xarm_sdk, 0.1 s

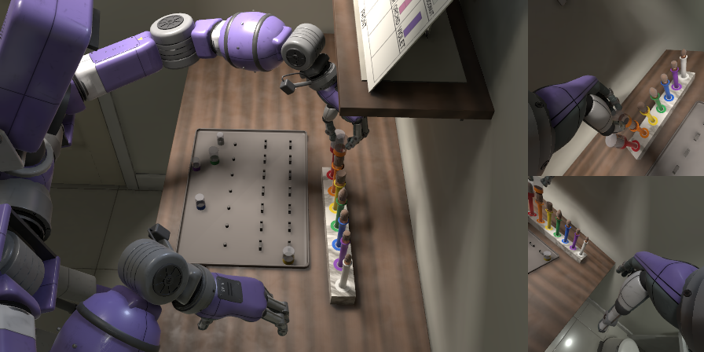R 430 -300 262, 0 0 -100, 100 -1 0, 96, tips 15 -12 123, 21 106 124, 4 106 125, -13 107 122. L 688 100 213, 0 0 -100, -84 54 0, 21, tips 15 -28 124, 23 -64 125, 6 -62 126, -10 -42 56. Base. Camera 422 -679 1055, 8 64 -77, 99 -14 -1
right.set_servo_cartesian([429.9, -300.4, 262.0, -179.8, 0.2, 89.7])
right.set_gripper_position(850)
right.move_thumb(15.0, -12.0, 123.1)
right.move_index(21.1, 105.7, 124.2)
right.move_middle(4.0, 106.3, 125.3)
right.move_ring(-12.5, 106.7, 121.6)
left.set_servo_cartesian([687.7, 100.4, 212.8, -179.8, -0.2, -123.0])
left.set_gripper_position(182)
left.move_thumb(14.8, -27.6, 124.3)
left.move_index(23.5, -64.1, 125.4)
left.move_middle(5.6, -62.2, 125.7)
left.move_ring(-9.8, -42.1, 56.0)
base.move(0.0, 0.0, 0.0)

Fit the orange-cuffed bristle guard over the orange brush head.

left.set_servo_cartesian([688.5, 99.3, 199.8, -179.7, -0.2, -123.0])
left.set_gripper_position(49)
left.move_thumb(15.9, -39.1, 121.5)
left.move_index(22.6, -57.8, 123.8)
left.move_middle(5.5, -56.1, 123.5)
left.move_ring(-9.8, -42.1, 55.9)
